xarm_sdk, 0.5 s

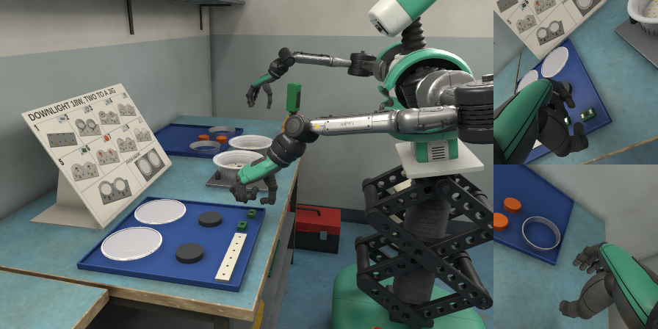R 594 -334 901, 0 0 -100, 98 -18 0, 64, tips 15 7 124, 21 86 125, 4 87 125, -13 87 121, -27 89 109. L 450 402 821, 0 0 -100, -100 -8 0, 15, tips 17 -26 106, 17 -68 108, 7 -44 74, -10 -40 66, -21 -39 60. Base. Camera 279 1168 1229, 22 -91 -36, -97 -24 0
right.set_servo_cartesian([594.2, -333.9, 901.3, 179.9, 0.1, 79.8])
right.set_gripper_position(568)
right.move_thumb(15.1, 7.3, 124.0)
right.move_index(21.1, 86.4, 125.4)
right.move_middle(3.6, 86.5, 125.4)
right.move_ring(-12.8, 86.6, 121.4)
right.move_little(-27.3, 88.9, 109.2)
left.set_servo_cartesian([450.3, 402.1, 821.2, 179.8, 0.1, -85.7])
left.set_gripper_position(136)
left.move_thumb(17.3, -25.5, 106.4)
left.move_index(17.3, -68.1, 107.8)
left.move_middle(6.6, -43.7, 74.1)
left.move_ring(-9.7, -39.9, 66.2)
left.move_little(-21.0, -39.4, 59.5)
base.move(0.0, 0.0, 0.0)

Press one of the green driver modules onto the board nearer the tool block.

right.set_servo_cartesian([594.5, -334.1, 900.5, 179.7, 0.3, 79.8])
right.set_gripper_position(564)
right.move_thumb(15.1, 7.6, 124.0)
right.move_index(21.1, 86.2, 125.4)
right.move_middle(3.6, 87.0, 125.4)
right.move_ring(-12.5, 86.1, 121.4)
right.move_little(-27.2, 88.9, 109.3)
left.set_servo_cartesian([456.5, 398.5, 805.9, 179.8, 0.0, -87.7])
left.set_gripper_position(134)
left.move_thumb(17.2, -26.1, 106.7)
left.move_index(17.2, -67.7, 107.7)
left.move_middle(6.6, -43.7, 74.2)
left.move_ring(-9.8, -39.8, 65.6)
left.move_little(-21.6, -39.0, 59.6)
